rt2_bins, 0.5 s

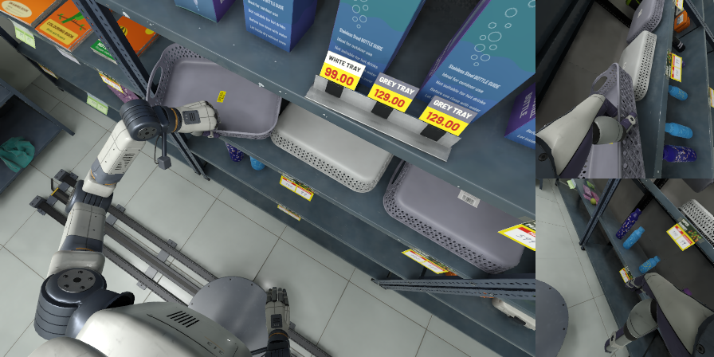R 196 -127 682, 10 1 -99, 84 54 9, 96, tips 15 -12 123, 21 106 124, 4 106 125, -13 107 122, -28 104 102. L 560 265 1039, 36 12 -93, -61 78 -14, 0, tips 41 -60 114, 20 -38 119, 5 -42 121, -12 -47 119, -27 -52 109. Base. Camera 276 -83 1767, 29 17 -94, 47 -88 -2

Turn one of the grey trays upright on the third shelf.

0 128 128 128 128 128 128 0 128 128 128 128 128 128 128 128 128 128 128 128 128 128 128 163 134 119 140 135 97 254 128 128 128 128 128 128 128 128 128 128 128 128 128 128 128 128 128 128
